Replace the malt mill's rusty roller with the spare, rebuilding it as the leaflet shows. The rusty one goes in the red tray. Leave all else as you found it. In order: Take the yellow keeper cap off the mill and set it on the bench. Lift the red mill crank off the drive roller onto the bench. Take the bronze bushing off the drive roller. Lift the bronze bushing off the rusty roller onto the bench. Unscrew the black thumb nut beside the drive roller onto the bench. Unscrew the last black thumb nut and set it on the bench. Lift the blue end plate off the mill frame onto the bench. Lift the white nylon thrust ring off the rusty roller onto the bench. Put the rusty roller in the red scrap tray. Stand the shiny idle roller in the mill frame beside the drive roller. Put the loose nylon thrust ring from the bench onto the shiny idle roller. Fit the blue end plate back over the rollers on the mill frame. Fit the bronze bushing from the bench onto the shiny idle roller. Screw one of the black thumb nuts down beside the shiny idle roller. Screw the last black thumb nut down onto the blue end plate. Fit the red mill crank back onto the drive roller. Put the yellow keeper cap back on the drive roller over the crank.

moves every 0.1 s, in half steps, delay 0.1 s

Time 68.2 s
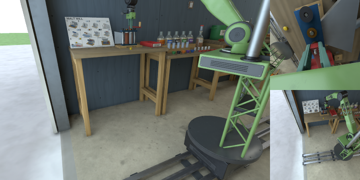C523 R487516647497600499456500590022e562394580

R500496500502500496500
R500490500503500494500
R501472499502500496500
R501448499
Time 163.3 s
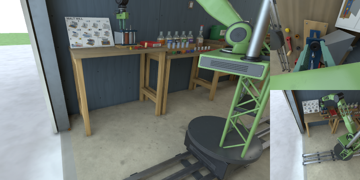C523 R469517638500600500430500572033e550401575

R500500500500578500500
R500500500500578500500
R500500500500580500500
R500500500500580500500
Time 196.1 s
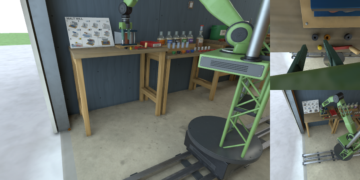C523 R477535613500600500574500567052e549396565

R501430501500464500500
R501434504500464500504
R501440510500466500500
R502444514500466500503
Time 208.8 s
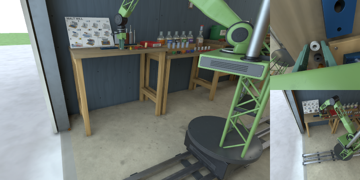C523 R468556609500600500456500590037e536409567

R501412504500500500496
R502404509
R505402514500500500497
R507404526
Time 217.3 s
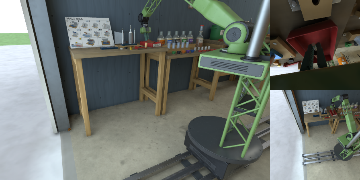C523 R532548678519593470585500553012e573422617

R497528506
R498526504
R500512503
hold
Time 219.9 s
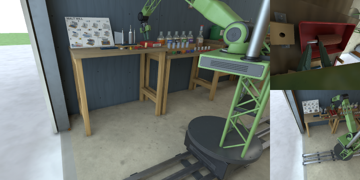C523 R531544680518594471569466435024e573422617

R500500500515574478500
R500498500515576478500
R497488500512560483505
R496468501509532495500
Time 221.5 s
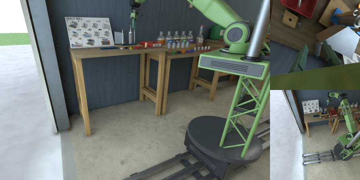C523 R493516689495599491467490406048e564418608

R410530523514522509500
R418552521515524511500
R434568517515522511500
R456578514514520509500
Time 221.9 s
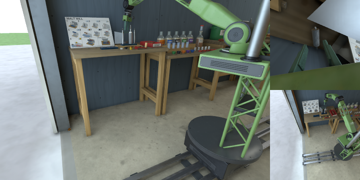C523 R473523694488599502452496413048e554430609

R475574512510518507500
R490556507507512505500
R497534503506506503500
R500516500503504503500
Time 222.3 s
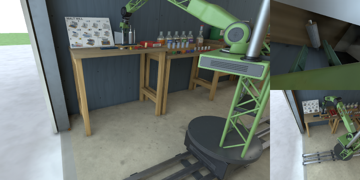C523 R466538697484598511441499419048e549436609

R500508500501502501500
hold
R500500500
hold
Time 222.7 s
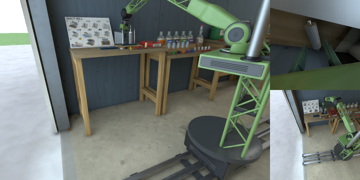C523 R466540697483598513439500420048e549436609

hold
hold
R504512499
R506528500
R500542503
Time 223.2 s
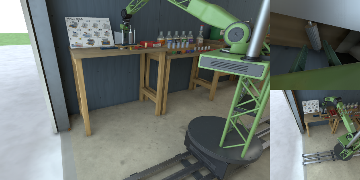C523 R466542697483598513439500420048e549436609

R496548504
R493544504
R494538505
R496528504
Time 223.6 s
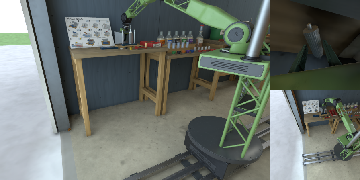C523 R465551698483598513439500420048e548442611

R497520503
hold
R499502501
R500500500
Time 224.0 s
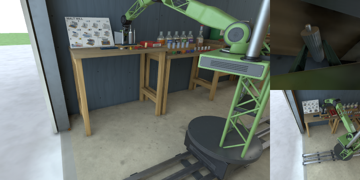C523 R465555698483598513439500420048e546445612

hold
R500498500500500500460
R500498500500500500460
R500500500500500500460
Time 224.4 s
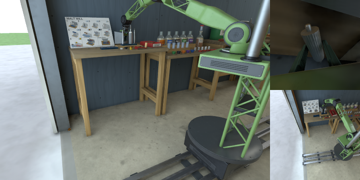C523 R465555698483598513439500420043e546445612

R500500500500500500461
hold
hold
R500496500
R503478497
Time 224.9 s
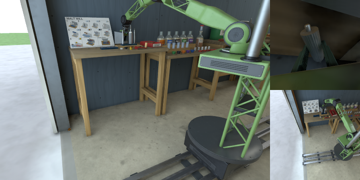C523 R465555698483598513439500420039e546445612

R507456493
R512434492
R512422492
R509414495
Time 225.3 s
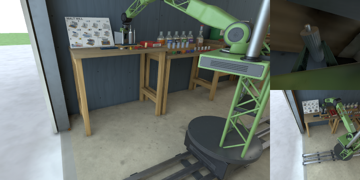C523 R466548697483598512439500420039e548440611

R510406496
R517402501
R528400504
R552414509
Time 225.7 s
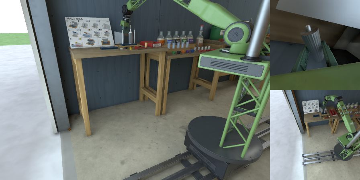C523 R469529696483598512439500420039e553429607

R574438513
R590472518
R591506516
R580544513
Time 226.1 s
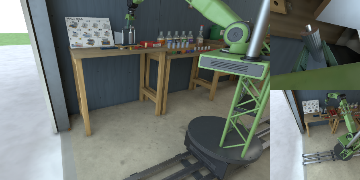C523 R484517699483598513439500420039e563417606

R562568508
R541586506
R524590502
R513586502
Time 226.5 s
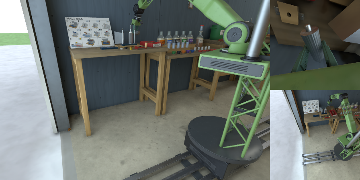C523 R498532702483598513439500420039e569417610

R506576500
R501558499
R501540499
R501522499
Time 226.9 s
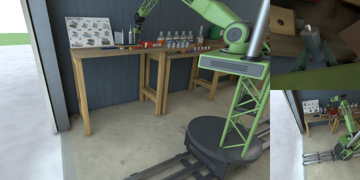C523 R499550702483598512439500420039e567425615

R501514499
R501502499
hold
R500496500
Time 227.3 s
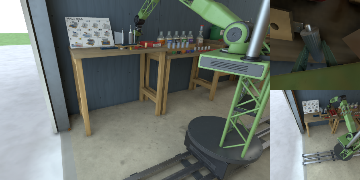C523 R499555702483598512439500420039e566427616

hold
R500502500500500500513
hold
hold
hold
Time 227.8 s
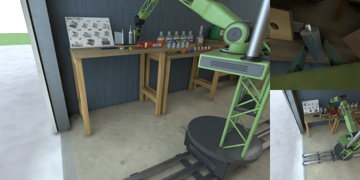C523 R499555702483598512439500420052e566428616

R500496500
R500480500
R500460500
R500444500
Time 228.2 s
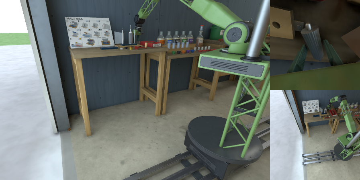C523 R499552702483598512439500420052e566427616

R499436499
R499440499
R500452500501496499500
R501476501507468496500
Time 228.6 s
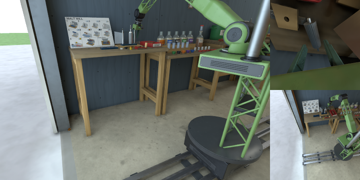C523 R499539702483598513440500420052e568420613

R500494500512438492500
R500500500512424489500
R500500500512422489500
R500500500513422491500
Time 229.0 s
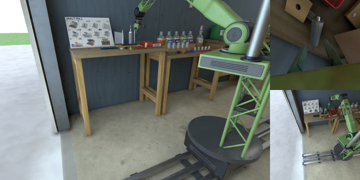C523 R499537702484598513483510402052e569418612

R500500500513422491500
R500500500513422491500
R500500500513424491500
R500500500513424491500
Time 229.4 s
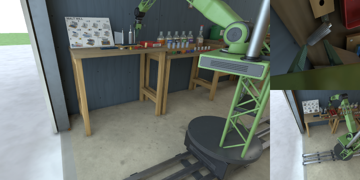C523 R499537702483598513542519411052e569418612

R500500500515422489500
R500500500515422489500
R499500499512422489500
R500500500512422489500
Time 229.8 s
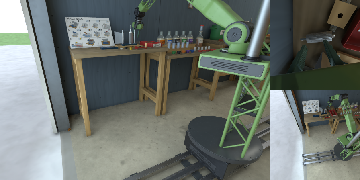C523 R499537702483598513586521453052e569418612

R500500500513422491500
R501498499513424491500
R500502500513424491500
R500502500515422489500
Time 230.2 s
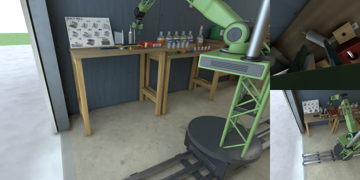C523 R499537702483598512598515511052e569418612

R500500500515422489500
R499496501510430491475
R493486507506454492500
R482478513502476493474
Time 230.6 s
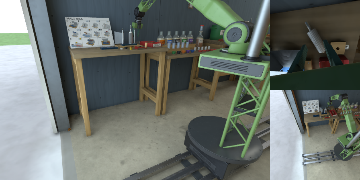C523 R499537702484598512579505562047e569419612

R462484527498484491500
R450502540495484491500
R449526539495480491500
R458536531498480491500
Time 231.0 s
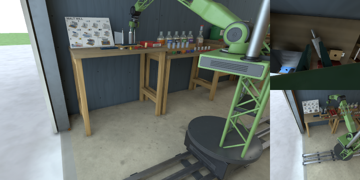C523 R491535709489599508569502572026e564429616

R474540519499486493500
R491532508499490496500
R499518501
R500512500499498499500
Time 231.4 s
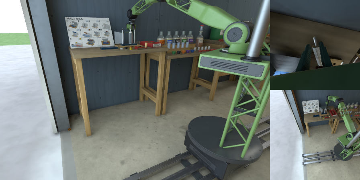C523 R486542712493600505561500579026e558444621

hold
R500500500
hold
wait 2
R497518500
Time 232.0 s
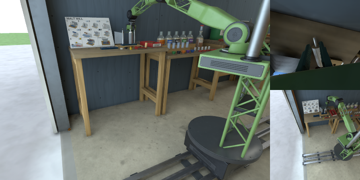C523 R486543712493600505561500579026e557445621

R496540501
R497552503501498499500
R497550503
R496542501
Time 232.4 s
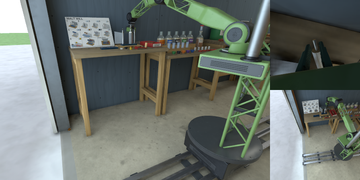C523 R486550712494600505560500580026e556449622

R497530503
R500510500
hold
hold
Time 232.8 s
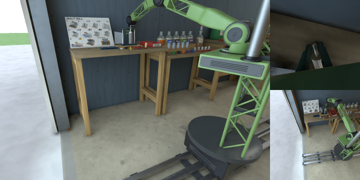C523 R485557712494600505560500580026e555453623

hold
R500500500500500500484
hold
hold
hold
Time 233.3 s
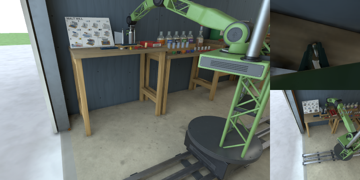C523 R485557712494600505560500580012e555453623

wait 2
R504490499499500499500
R509470495496500496500
R515450489495500494500
R519440485495500491500
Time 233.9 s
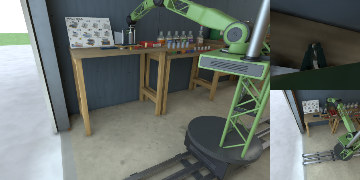C523 R486555712495600504560500580012e555452623

R525438483493500490500
R529444479491500490500
R534450474491500490500
R537458472492500488500
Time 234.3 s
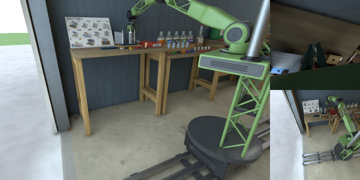C523 R491542708502600499560500580012e557445621

R539460469492500488500
R542466469493500490500
R547466468493500490500
R548472467493500490500
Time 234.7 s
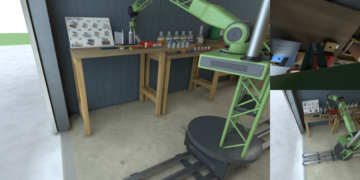C523 R499533701509599493560500580012e560435618

R545480466493500490500
R539482469495498491500
R528490480495498494500
R513496491
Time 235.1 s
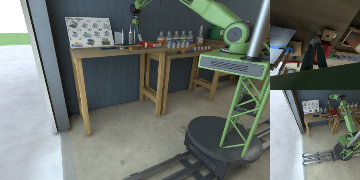C523 R509528694515598489560500580012e564426614

R503500497
hold
R501502499499500499494
R500502500499502499494
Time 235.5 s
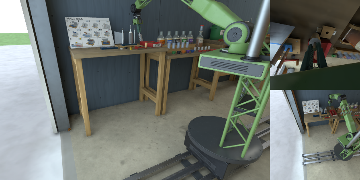C523 R511528693516598488560500580012e565425614

R500502500500502500494
R500502500500500500500
R500492500
R500478500
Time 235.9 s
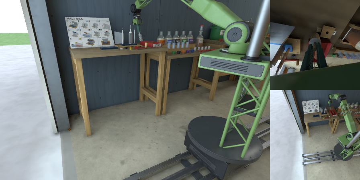C523 R511528693517598488560500580011e565425614

R501470499
hold
R500490500
R499490501
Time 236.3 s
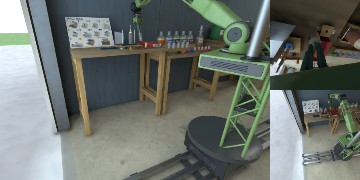C523 R511524693516598488560500580011e566423613

hold
hold
R499494499499500499500
R497490500
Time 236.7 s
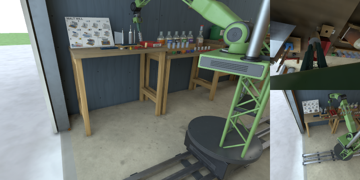C523 R511524693516598488560500580011e566423613

R490476507
R482456513
R482430513500492500500
R487410507500482503500
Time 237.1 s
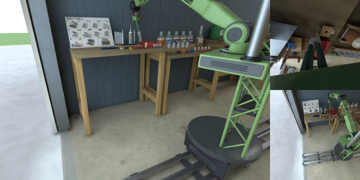C523 R508520695517598487560500580011e565425614

R490396495500474506500
R491398487500472506500
R487400477501470507500
R482404465501466507500
